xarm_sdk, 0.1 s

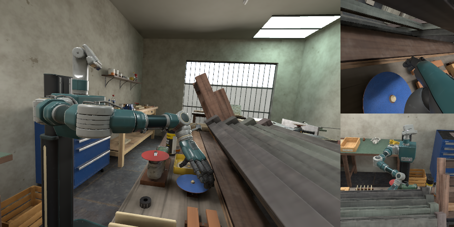R 673 -79 59, -3 -2 -100, 78 -62 -1, 96, tips 15 -33 110, 21 125 110, 4 127 112, -13 126 108, -30 122 87. Base. Camera 712 -644 354, -26 96 -11, 96 27 7
arm.set_servo_cartesian([673.2, -79.2, 58.6, -179.3, 1.7, 51.5])
arm.set_gripper_position(850)
arm.move_thumb(14.9, -32.7, 110.0)
arm.move_index(21.0, 125.4, 110.5)
arm.move_middle(4.2, 126.6, 111.8)
arm.move_ring(-12.9, 126.4, 107.6)
arm.move_little(-29.8, 122.2, 86.9)
base.move(0.0, 0.0, 0.0)

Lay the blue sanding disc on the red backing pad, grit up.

arm.set_servo_cartesian([672.9, -78.1, 45.1, -179.3, 1.7, 51.3])
arm.move_thumb(14.9, -30.2, 112.0)
arm.move_middle(4.1, 125.2, 112.8)
arm.move_ring(-12.9, 125.4, 108.6)
arm.move_little(-29.8, 121.3, 87.9)
base.move(0.1, -0.1, 0.0)
